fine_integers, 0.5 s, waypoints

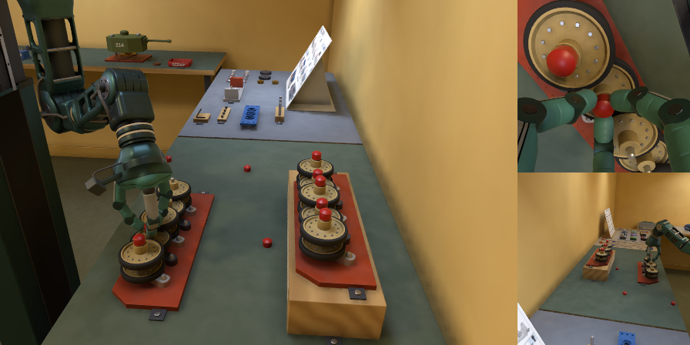R 302 -199 80, 0 1 -100, -53 85 1, 14, tips 0 -16 152, 13 8 152, -13 8 152. Base. Camera 545 -786 500, -7 89 -46, 100 9 2
30228,-19853,7998,-8595,30204,101,1423,0,-1575,15214,1326,766,15167,-1315,759,15220,0,0,0

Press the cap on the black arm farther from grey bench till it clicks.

30272,-19949,8291,-8641,30220,53,0,0,-618,14762,224,14,14566,-161,57,14616,-83,0,1
